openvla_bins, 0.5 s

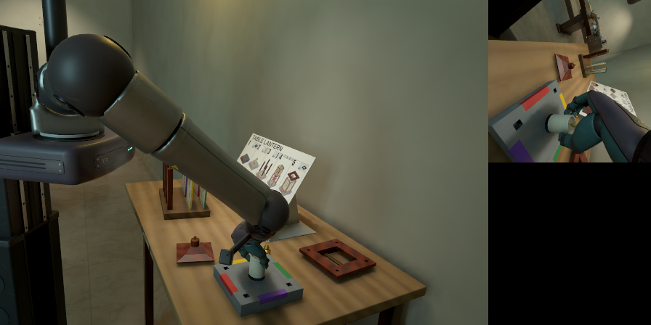R 30 228 774, 34 77 55, -64 -24 73, 31, tips 15 21 124, 24 67 125, 7 67 125, -10 43 56, -22 41 51. Base. Camera 1294, 7 -96 -26

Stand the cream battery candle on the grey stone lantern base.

127 136 130 128 126 128 45 129 128 128 128 128 128 128 128 128 128 128 128 128 128 128 128 128 128
